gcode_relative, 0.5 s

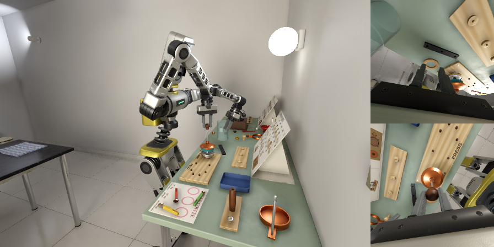R 259 32 1019, 0 0 -100, -81 -59 0, 28. L 333 255 943, -39 -23 -89, 50 -87 0, 32. Base. Camera 549 -974 1314, -38 89 -26, 92 38 -5

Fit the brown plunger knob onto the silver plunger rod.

T1 G91 G1 X0.0 Y0.8 Z0.0 A0.0 B0.0 C-0.3 S39.4
